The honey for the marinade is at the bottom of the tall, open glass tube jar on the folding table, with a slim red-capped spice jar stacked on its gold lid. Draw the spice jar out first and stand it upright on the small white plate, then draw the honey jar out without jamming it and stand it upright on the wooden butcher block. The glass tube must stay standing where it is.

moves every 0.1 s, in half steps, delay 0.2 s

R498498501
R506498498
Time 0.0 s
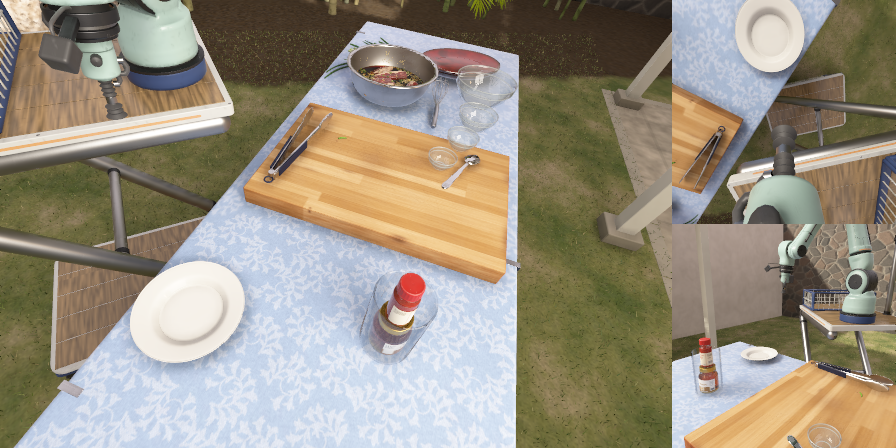C550 R434568350496599488411491456040e410452417

R515500495
R534502488497500497500
R556500478494500494500
R575502471490500491500
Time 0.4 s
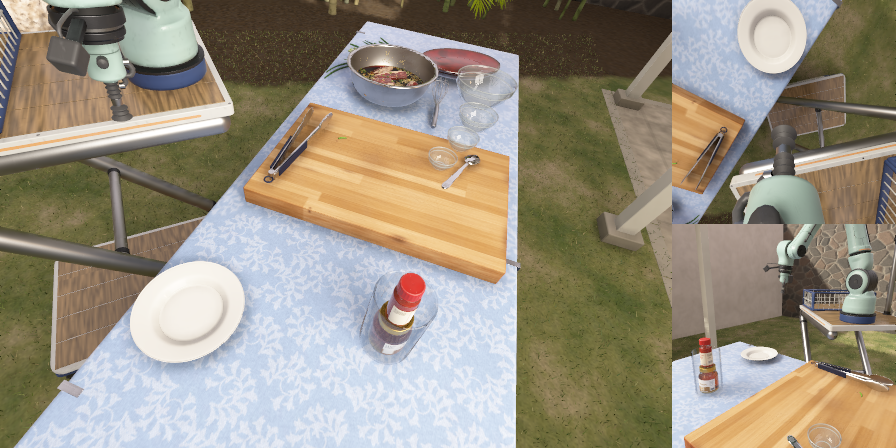C550 R437568349496599488411491456040e409452416

R588504466486498484500
R595502463484498480500
R597502463486498479500
R597504463490498484500
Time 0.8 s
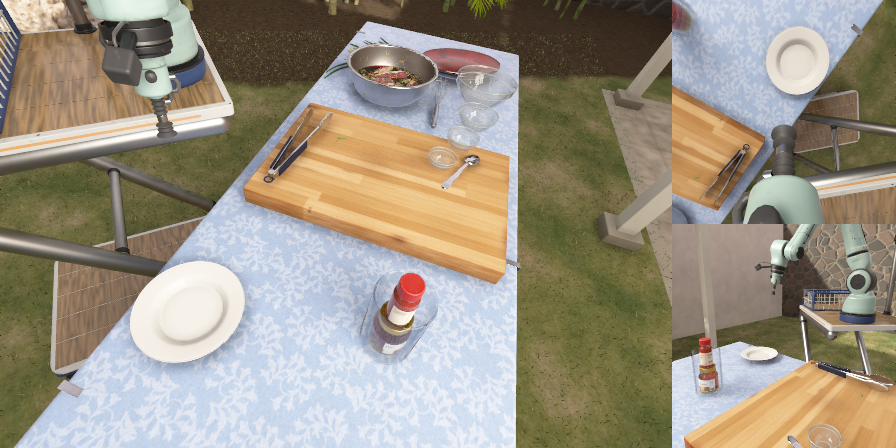C550 R455569342505598479410495456040e411454408

R597504463494500489500e526526442
R597502463497500492500e527530439
R595502462499498492500
R595502463
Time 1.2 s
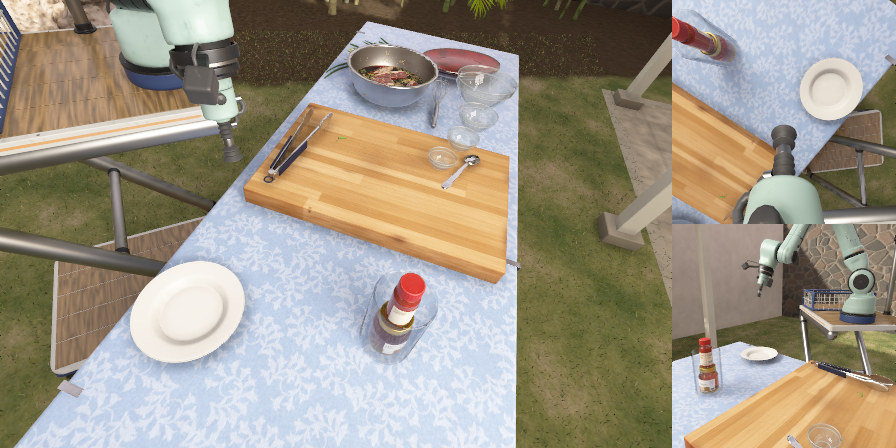C550 R477570333515595473410501455040e417459397

R595502463500500494500
R595502463
R595504463501500497500
R595506463508498504500
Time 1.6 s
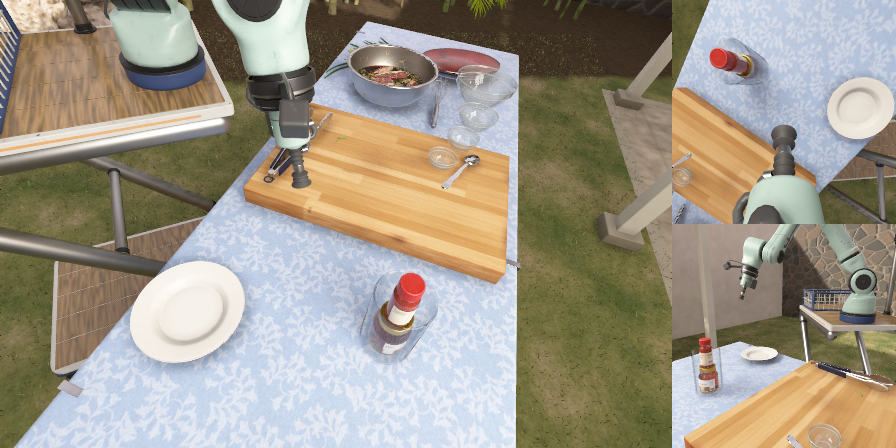C550 R499571324519595474411505455040e425467384

R595510462517498511500
R591516465523500517500
R588524468526500520500
R575536473523500517500
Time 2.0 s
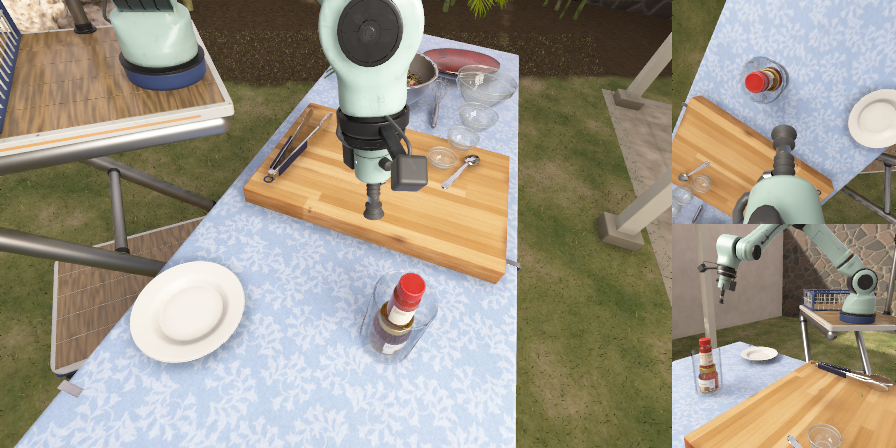C550 R521574315514598483411505455040e437482369

R556546478516500514500
R533542486510500509500e553576483
R515532495e524546489
R501516497
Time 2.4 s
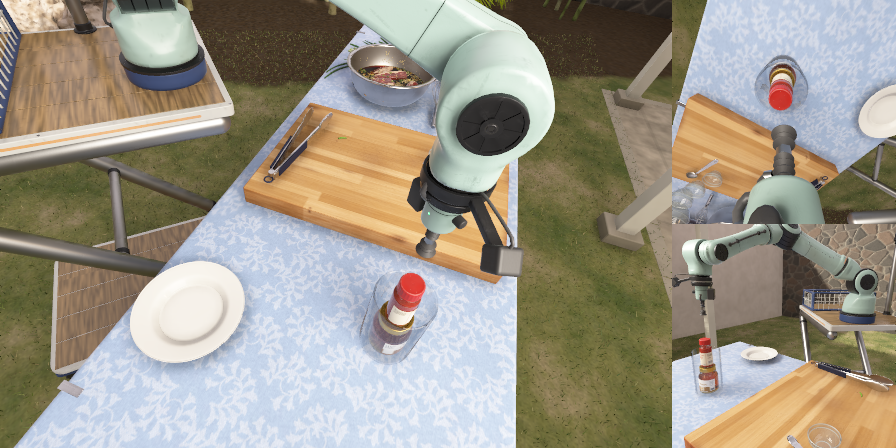C550 R537583310501600499411500455040e456505360

R498504501
hold
R498496501500500500500
hold
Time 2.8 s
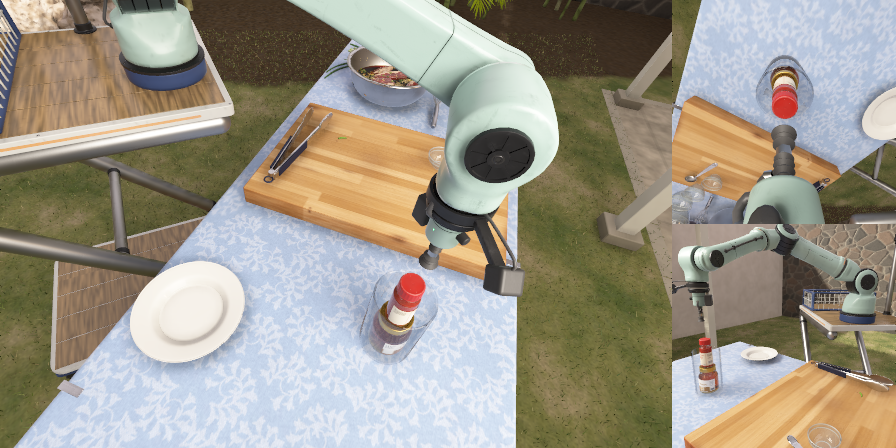C550 R538587309500600500411500455040e459511358

R496498501500500500460
R496502501
R497510503
R496524506
R494540506
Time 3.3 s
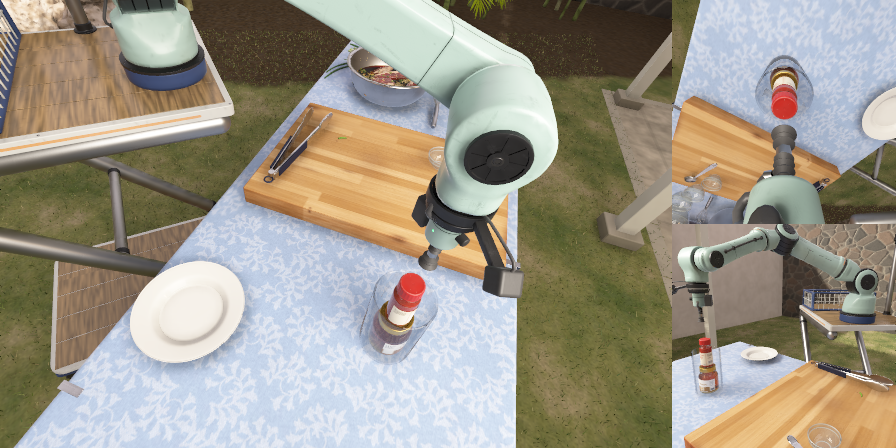C550 R538588309500600500411500455000e460511358

R495546504
R497544503
R497536503
R498526501
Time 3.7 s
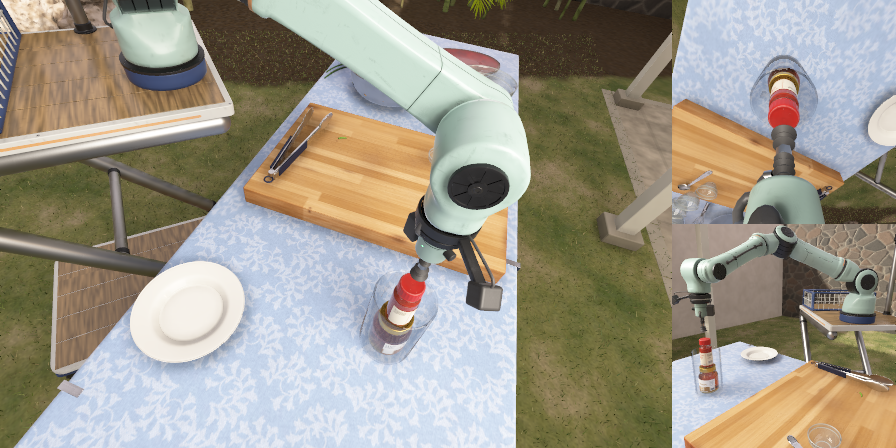C550 R537597310500600500411500455000e460514357

R498518501
R498510501
R498504501
hold
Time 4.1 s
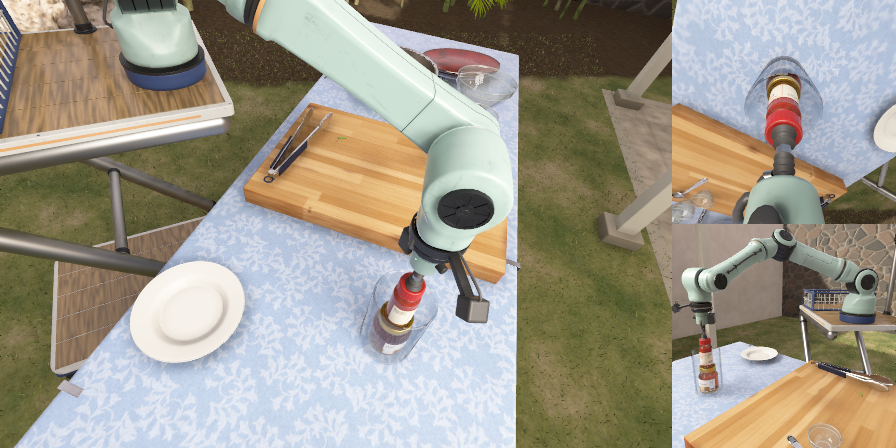C550 R537603310500600500411500455000e461517356

R498500501
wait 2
R498494501
R498484501
R498462501
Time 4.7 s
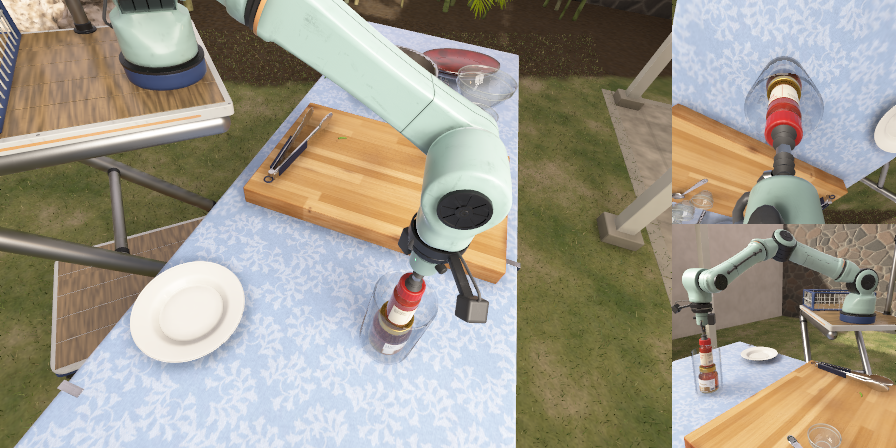C550 R537603310500600500411500455000e461518356

R496442501
R496426499e488470507
R497416499e488468509
R488426502e484466508
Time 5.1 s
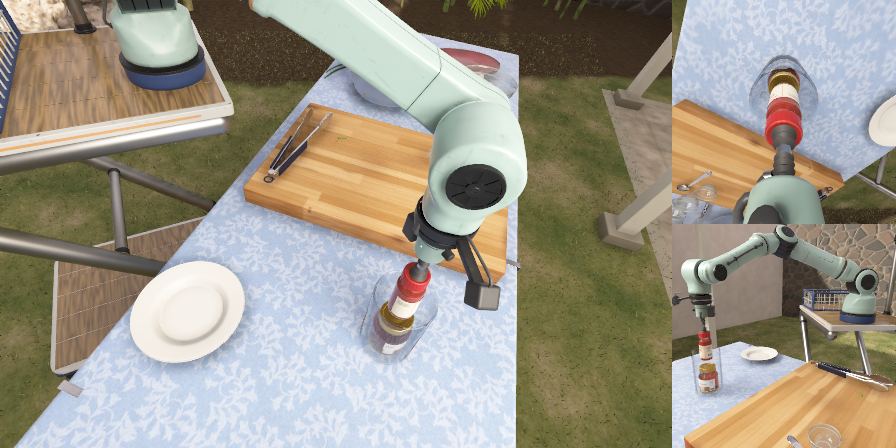C550 R537594310500600500411500455000e460514357

R474444505
R451468505500504500500
R426490508500506500500
R408504510502510499500
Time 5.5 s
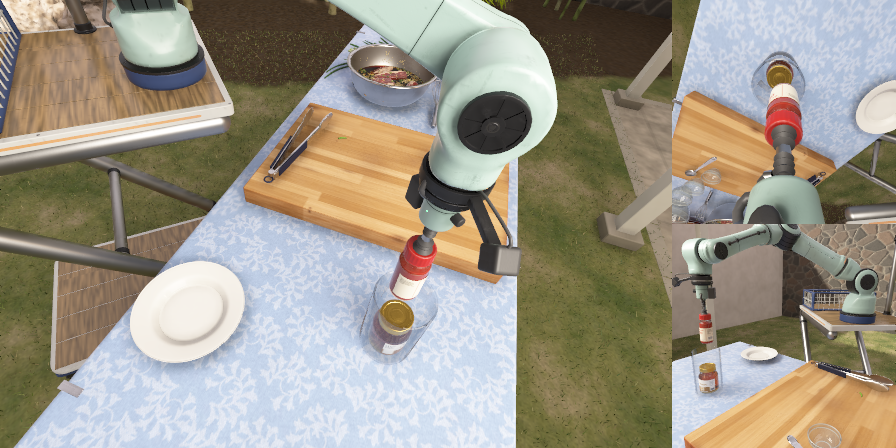C550 R533580311500600500410500455000e456506359

R400516511502512499500
R398524511500516500500
R398526511501520502500e437464508
R396524512501522502500
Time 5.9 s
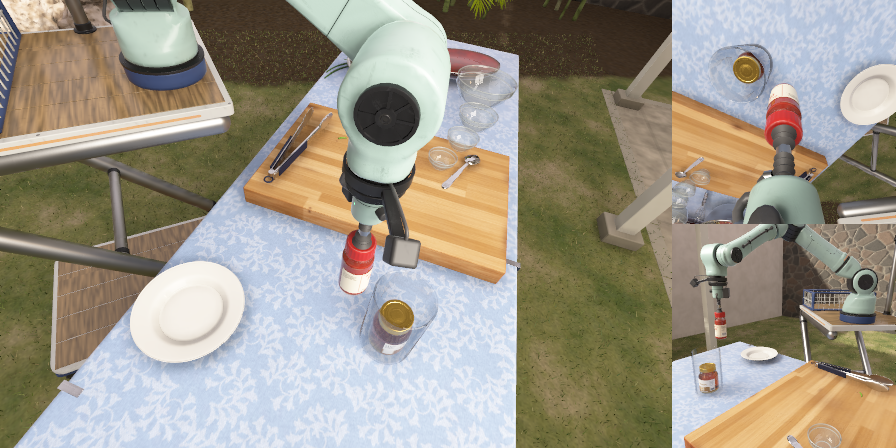C550 R513583313501600500407500463000e442495360

R398524511502522499500
R398524511502522499500
R398526511500522500500
R398528513500522500500
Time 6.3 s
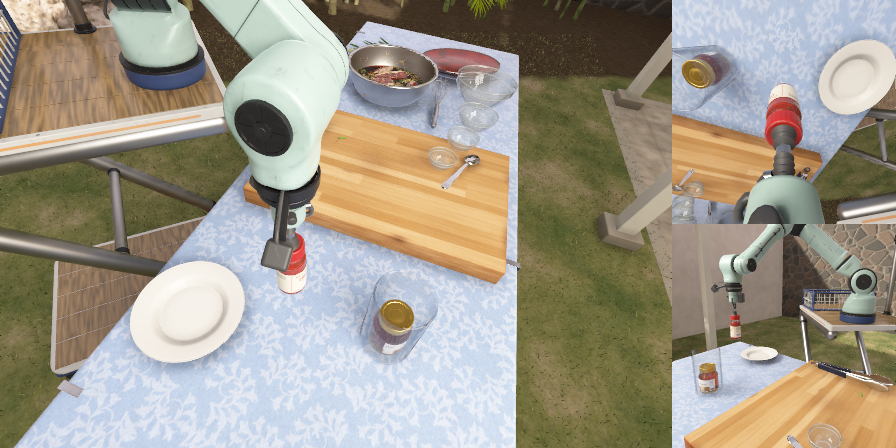C550 R491589316500600500402500479000e429487362

R400530511500520500500
R402534510500518500500e460490506
R404540511500516500500e461498499
R410550509500512500500
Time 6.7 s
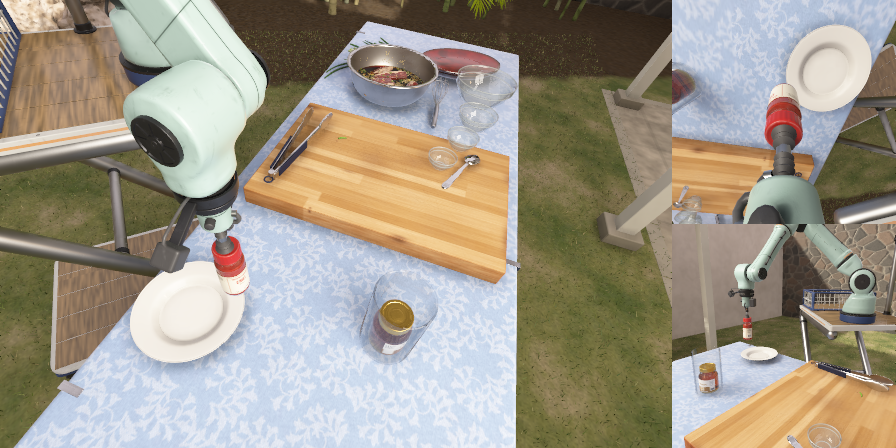C550 R468597318500600499400500495000e420481366

R418560508500506500500
R437564508
R460562506500502500500
R478548504
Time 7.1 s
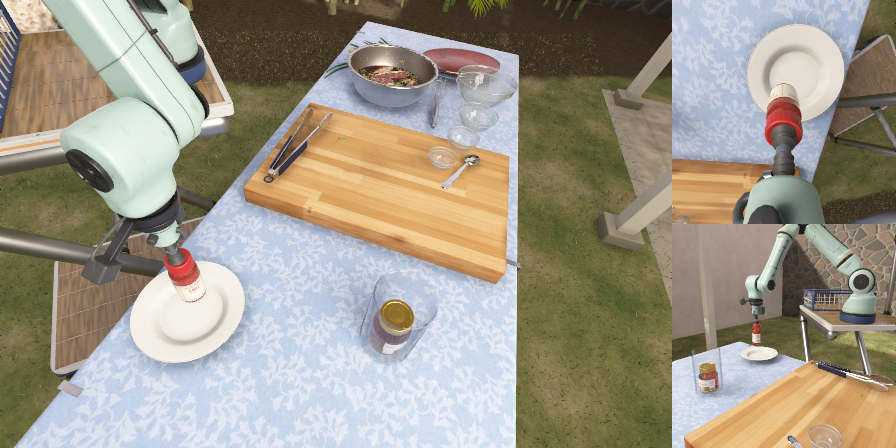C550 R449609320500600499400500503000e413482365

R490532502
R496516501
hold
hold
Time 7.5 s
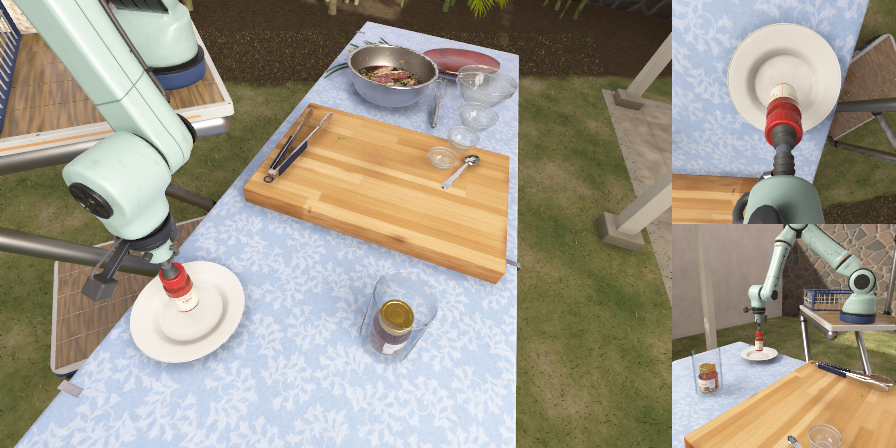C550 R445619321500600499400500504000e416487360

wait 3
R498496501
hold
R498496501
hold
hold
R498506501
R498516501
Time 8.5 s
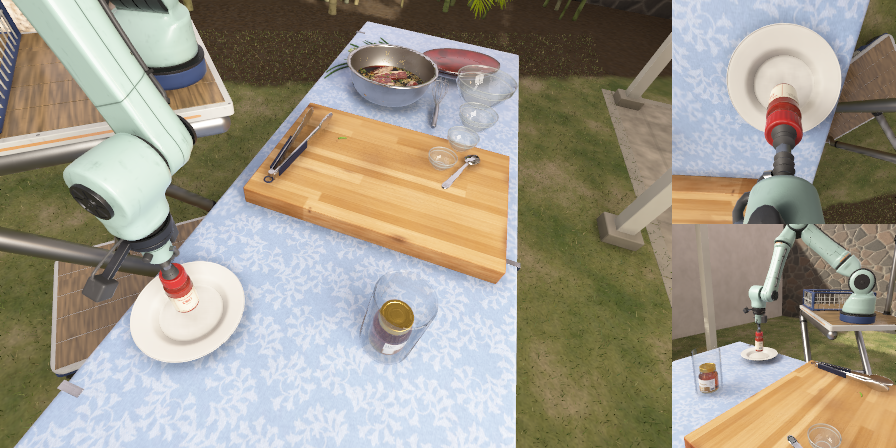C550 R445619321500600499400500504000e416488360

R498522501
R498526501
R498524501
R498516501
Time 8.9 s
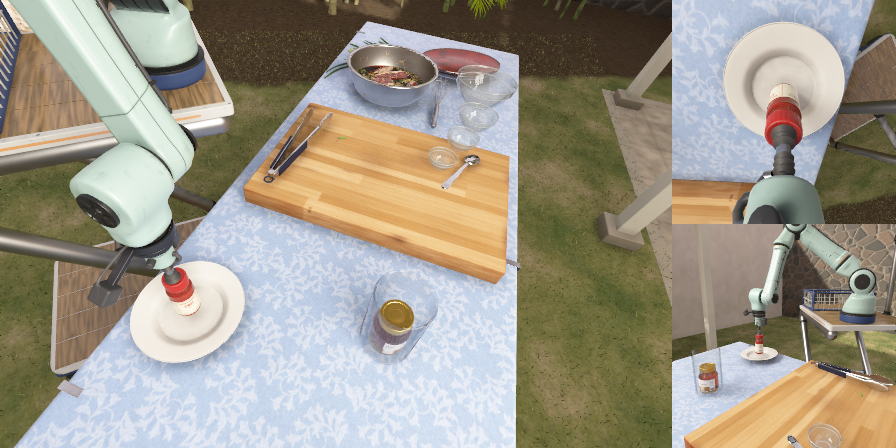C550 R445623321500600499400500504000e418490359

R498510501
R498506501
R500502500
hold
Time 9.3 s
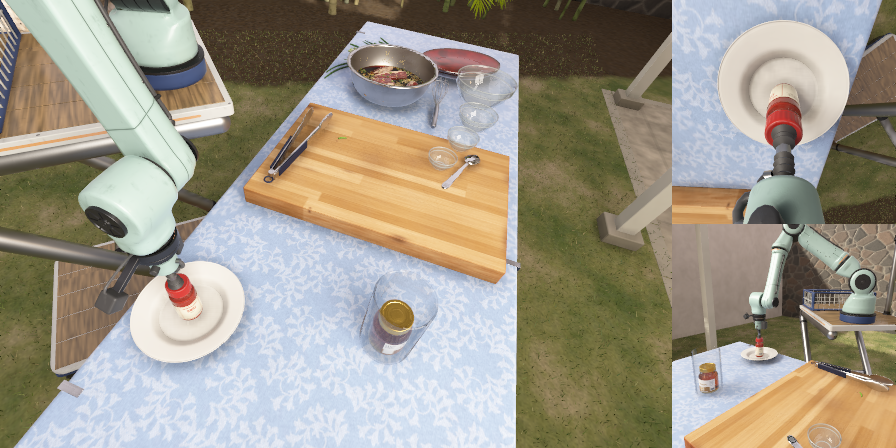C550 R445627321500600499400500504000e421493357

hold
hold
R498502501502500499530
hold
hold
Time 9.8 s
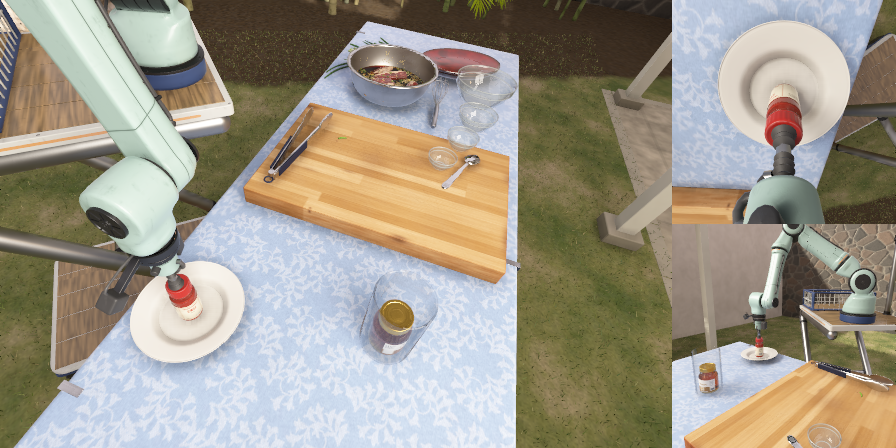C550 R445628321500600499400500504000e421493357

hold
hold
hold
hold
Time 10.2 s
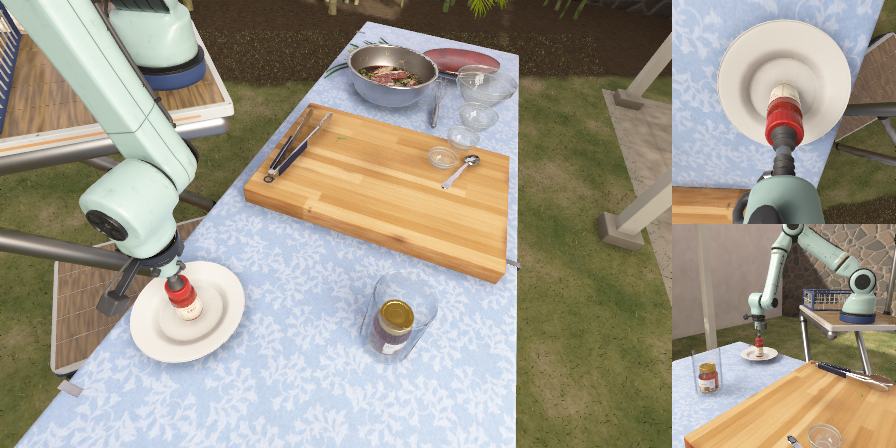C550 R445628321500600500400500504040e420493356

hold
R499486503
R499472503
R498452501496500499500
R504434501490500497500
R525428497483500495500
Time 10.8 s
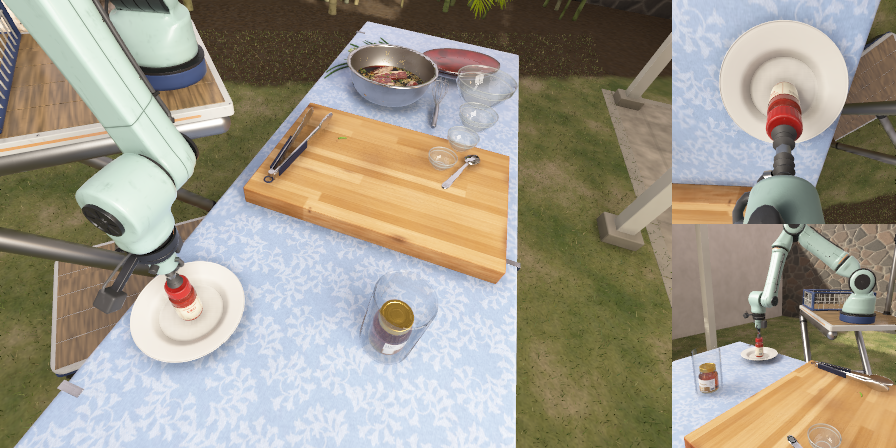C550 R445625321500600500400500504040e418491357

R543434495478500493500
R550454497478500491500
R547474496482500492500e579478542
R547482496485500493500
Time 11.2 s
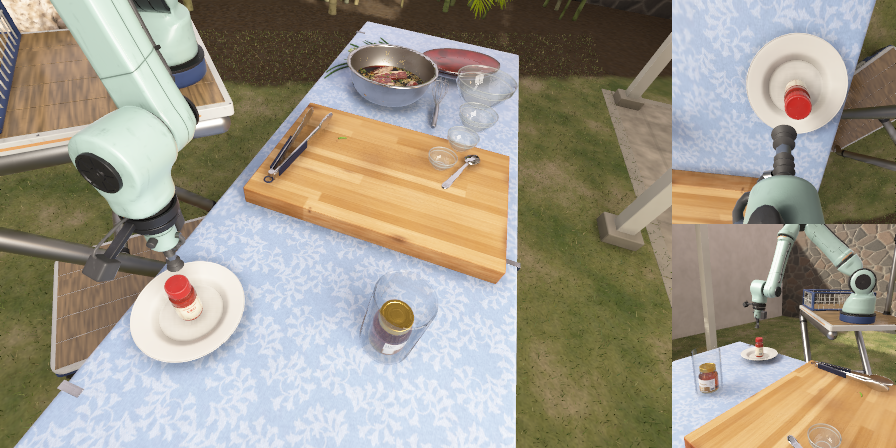C550 R451611320503599488400504503040e424480368

R550482497486500490500
R573480495486498490500
R592480490488498491500
R600480489495500491500
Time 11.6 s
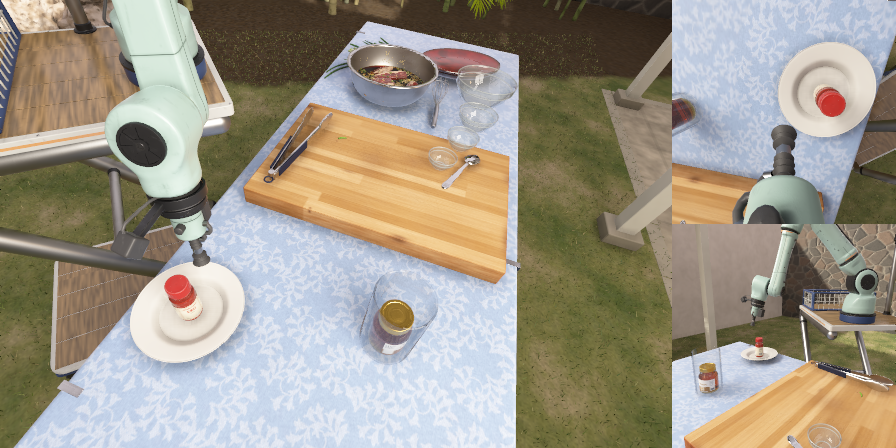C550 R462606319510597476401511502040e445476379

R600482489499500492500
R600482489500498494500
R603482490501498496500
R602482489503500497500
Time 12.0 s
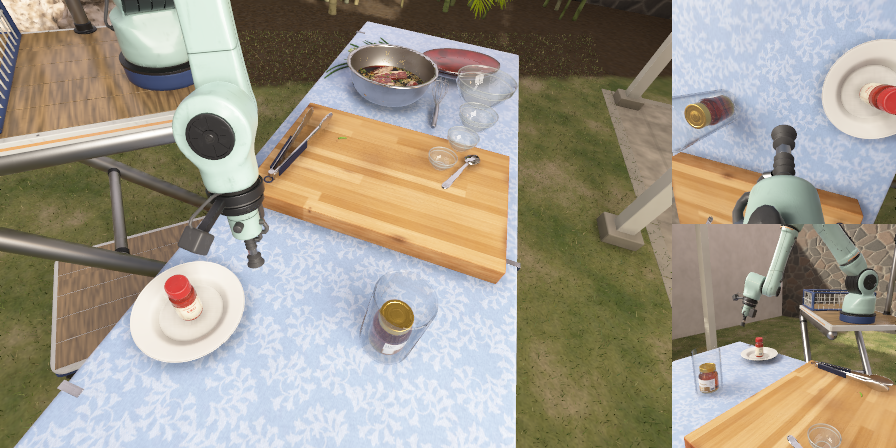C550 R484603316516594471401517501040e453478381

R600482489508500497500
R600486489515500505500
R600490489522498513500
R597498491528500518500
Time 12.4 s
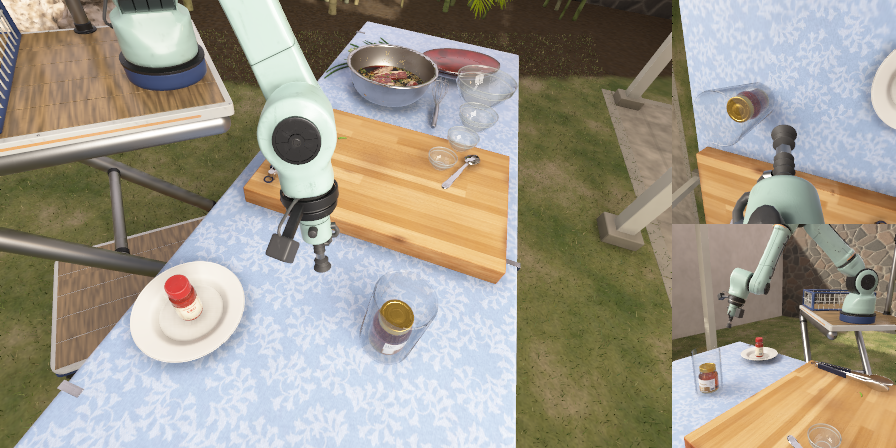C550 R507599314518595474402519501040e449484372

R591510493526500520500
R573528495521500516500
R550540497513500512500
R526536497506500506500
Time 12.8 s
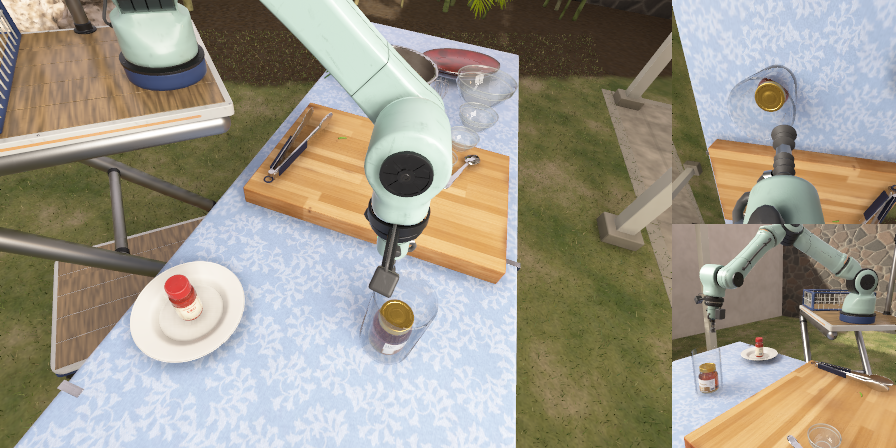C550 R530600311506600493400506503040e456504360

R508526499
R497512499500500500500
hold
hold
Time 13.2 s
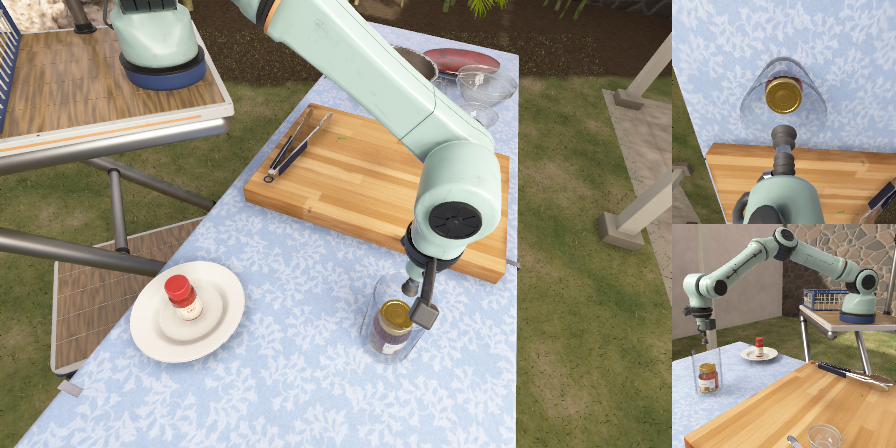C550 R537608310500600500400500504040e465517358

hold
R498496501
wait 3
R496506501500500500460
R496520501
R498540501
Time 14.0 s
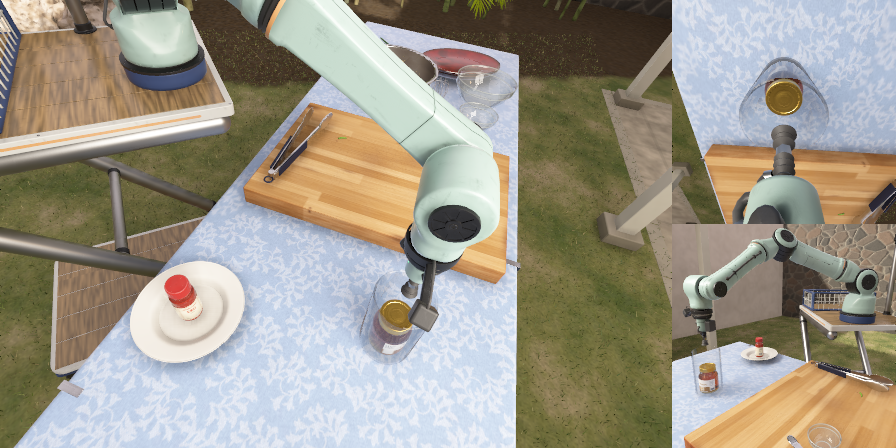C550 R537608310500600500400500503040e465518358

R498554501
R498560501
R498554501
R498542501
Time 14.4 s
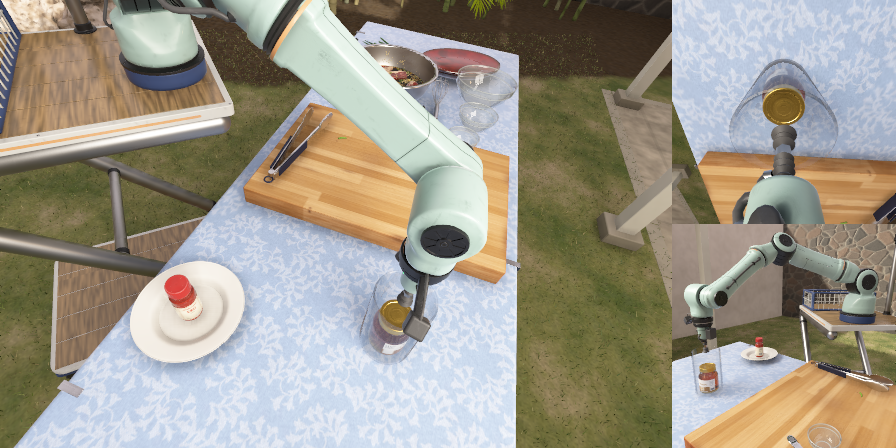C550 R537617310500600500400500503000e467523357

R496530501
R498518501
R498512501
Re496508495
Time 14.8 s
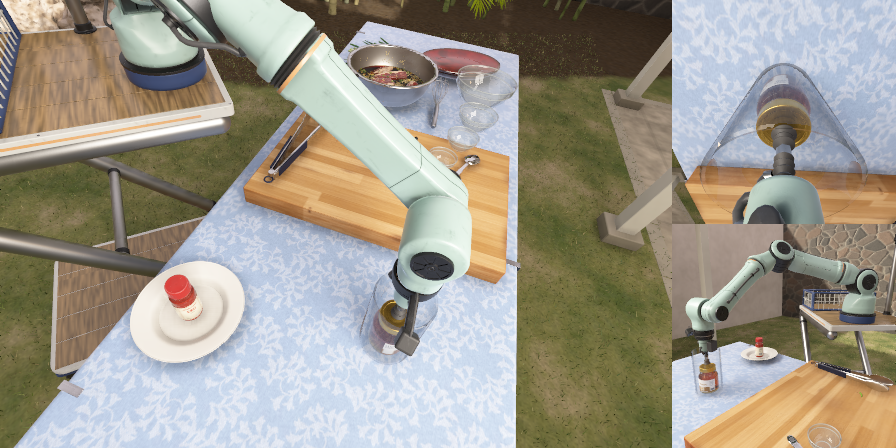C550 R537627310500600500400500503000e469529356

hold
hold
R499490503
R499478503
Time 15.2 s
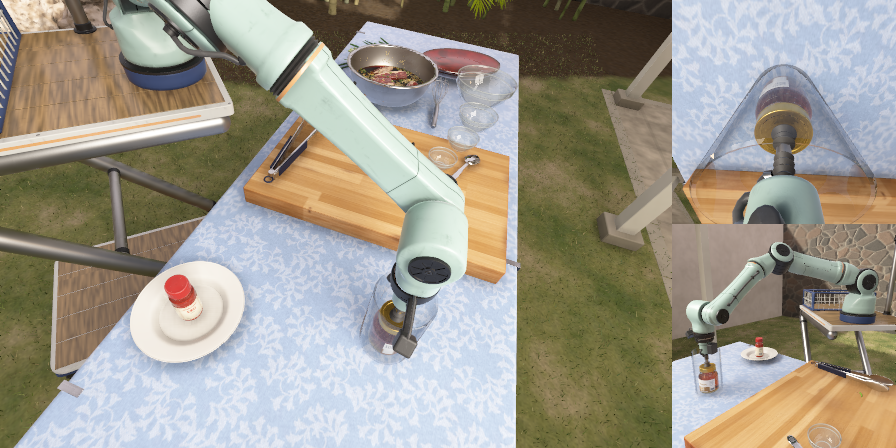C550 R537629310500600500400500503000e469531356

R498454501
R497434499
R497418499
R498412501
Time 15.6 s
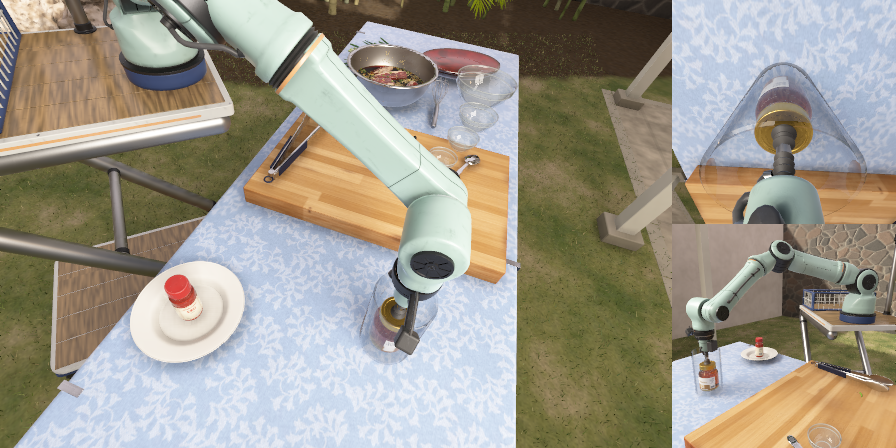C550 R537625311500600500400500503000e468528356

R499412503
R499416503
R498416501e486462507
R498416501e486466507
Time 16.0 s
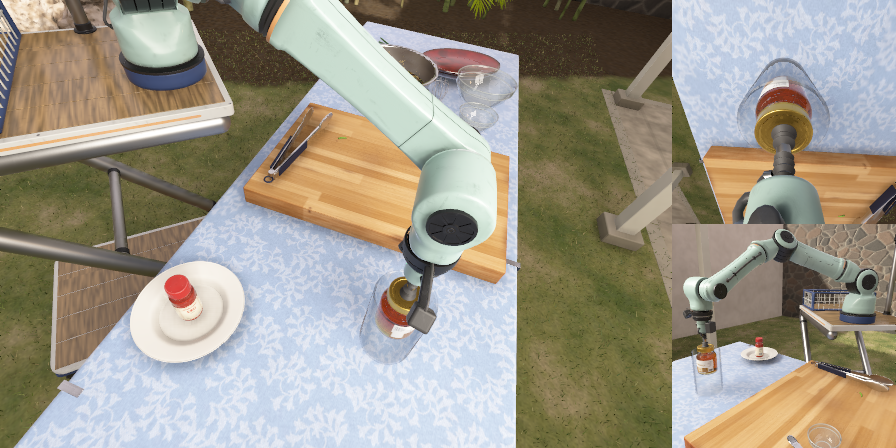C550 R537608310500600500400500503000e465517358

R498418501
R499420503
R499432515
R501448533
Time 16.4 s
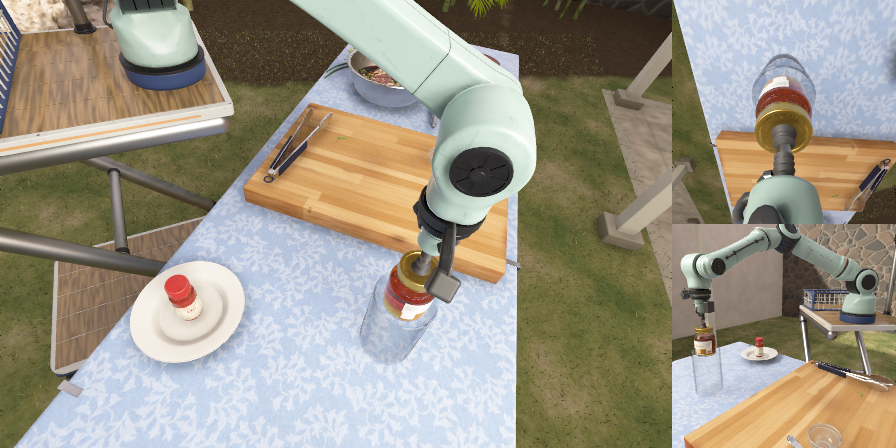C550 R537590311500600500400500503000e462509361

R503470561
R504486582
R505500596
R505510602e498462530
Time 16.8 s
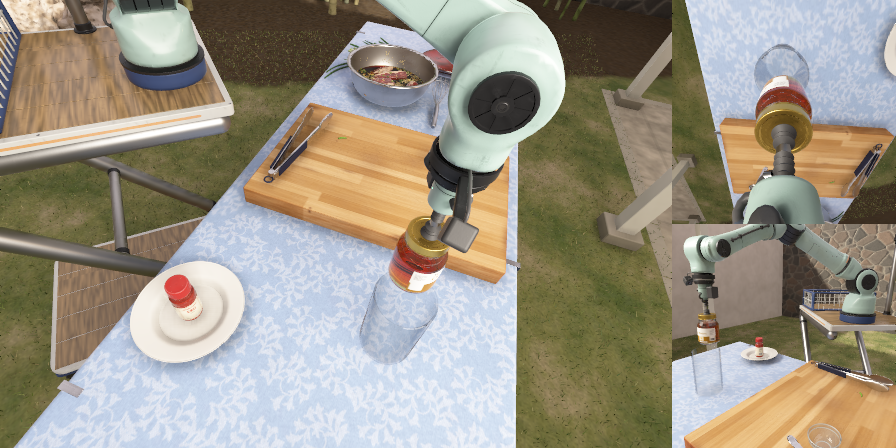C550 R538580318500600500400500503000e460500365

R506514604
R505514602
R505514602
R505516602
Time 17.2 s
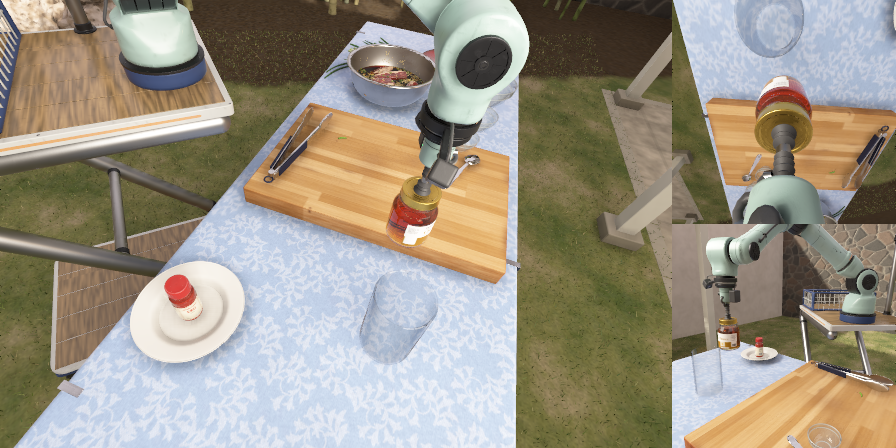C550 R539582340500600500400500503000e460491372

R507518602
R507520602e520486533
R506528600
R504536594
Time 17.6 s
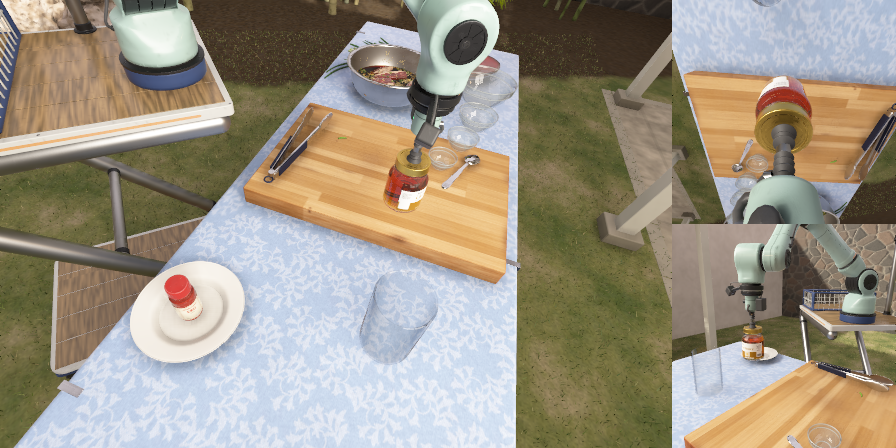C550 R541587363500600500400500503000e464485381

R504548588
R504558577
R502566559
R501566538
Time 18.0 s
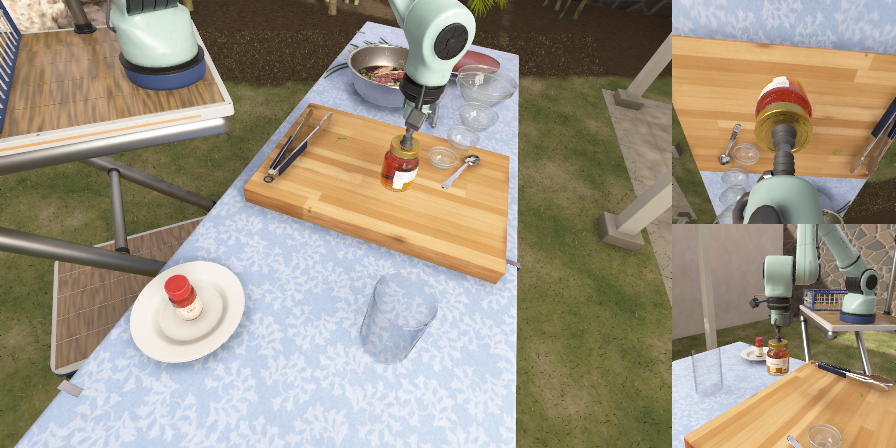C550 R543597384500600500400500503000e471484388

R499554520
R498540507
R499526503e513520495
R498516501
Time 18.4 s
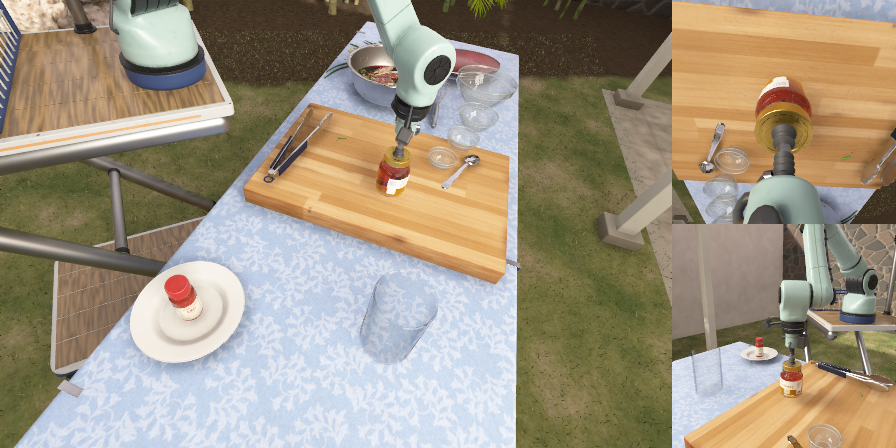C550 R544612393500600500400500504000e481491392

R497508499
R498502501
R498498501
hold
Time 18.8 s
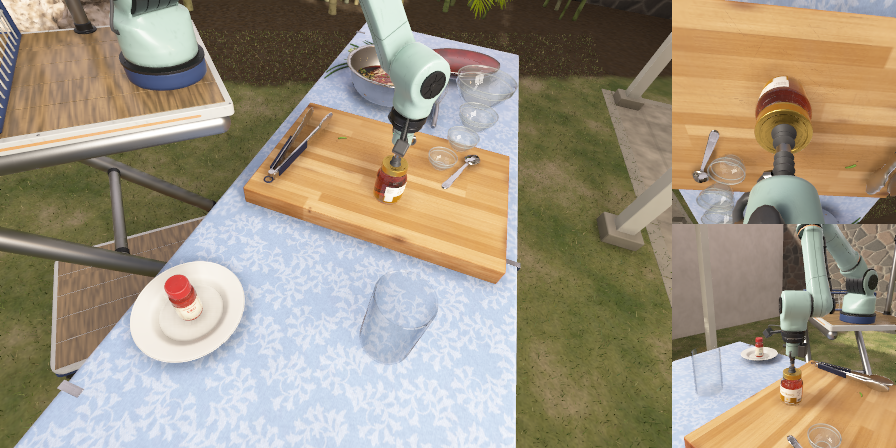C550 R544617393500600500400500503000e483494392

hold
R498500501500500500530
hold
hold
hold
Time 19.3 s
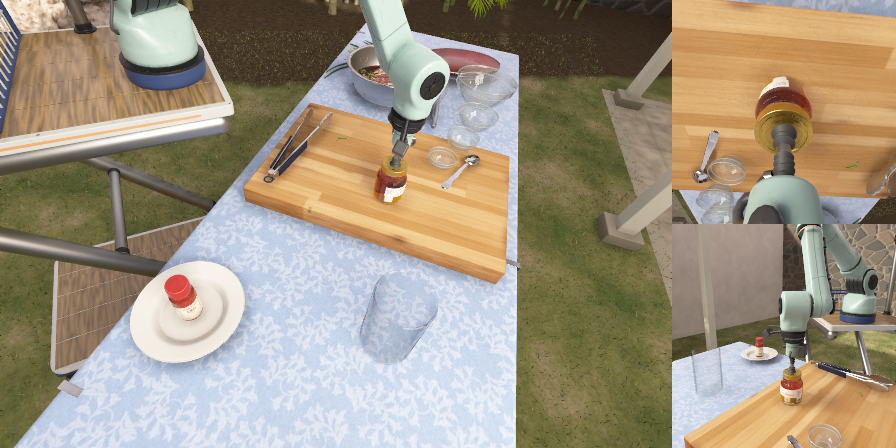C550 R544618393500600500400500503000e483494392

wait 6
R496498501
hold
hold
R499488503
R499474503499500498500
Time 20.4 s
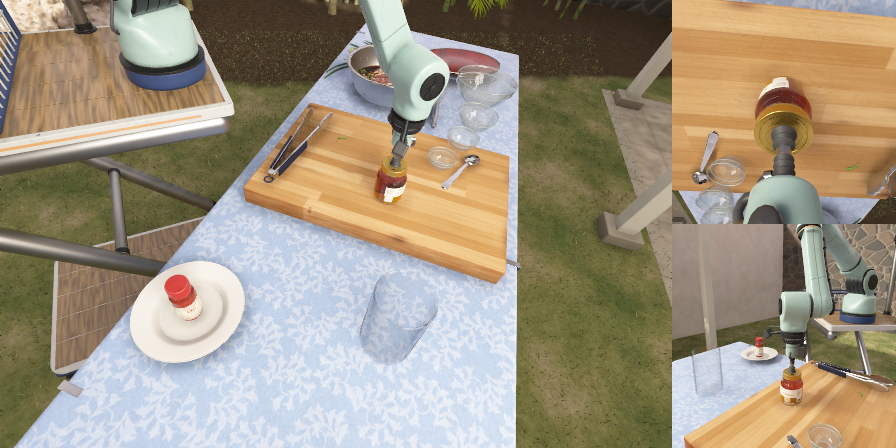C550 R544618393500600500400500503040e484494392

R498454501497500491500
R499436498494500483500
R504434499492500477500
R506438498490500472500
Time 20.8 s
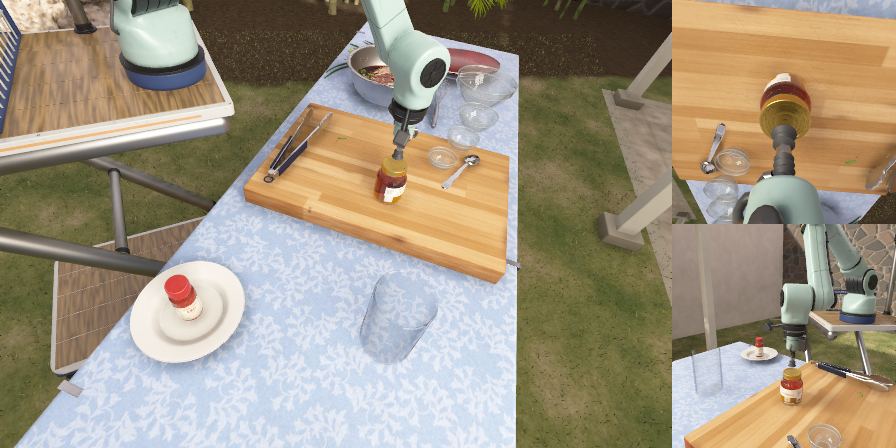C550 R544611393505600498400505503040e481490393

R508438497489500470500
R509440497490500472500
R508452497494500483500
R504468499497500492500
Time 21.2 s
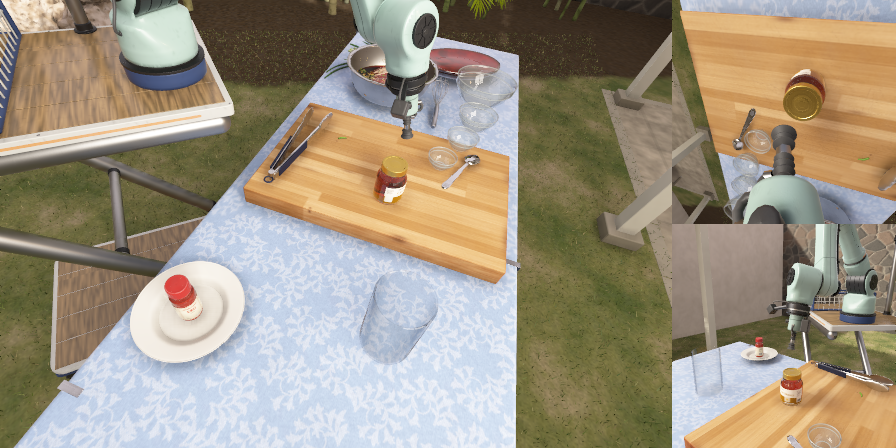C550 R546597392525596491403526502040e475476406

R501484497
hold
hold
hold
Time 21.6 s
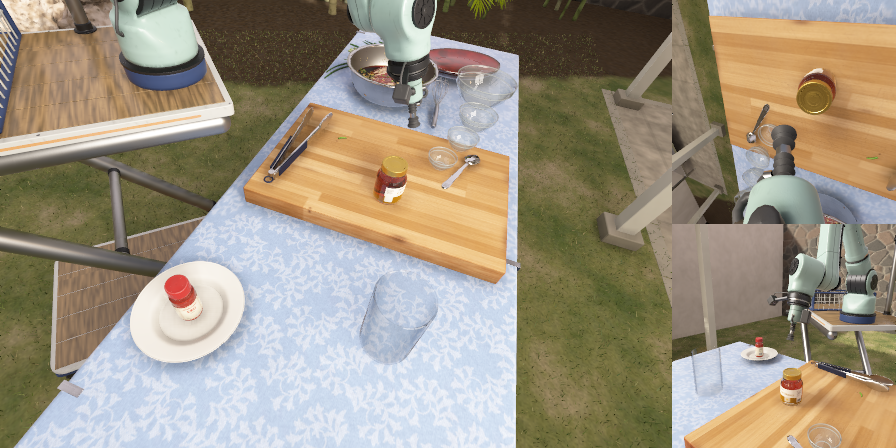C550 R547592392531594489405531502040e472472412

hold
hold
hold
hold
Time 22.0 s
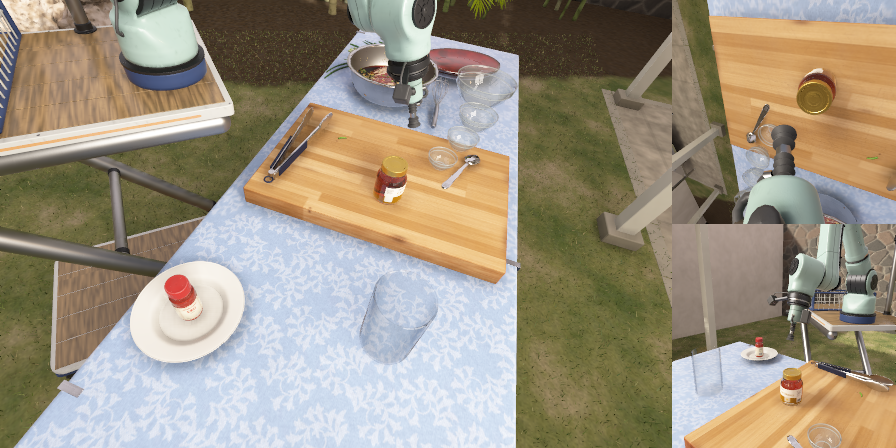C550 R547592392531595489405531502040e472472412

hold
hold
hold
hold
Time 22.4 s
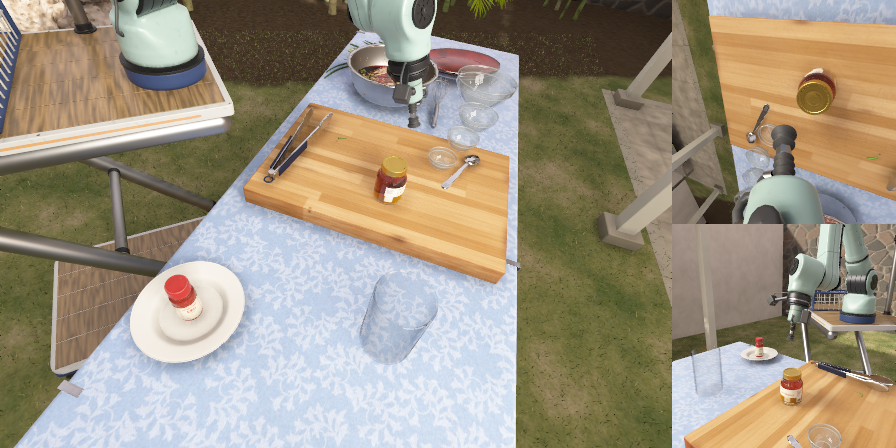C550 R547592392531595489405531502040e472472412

done
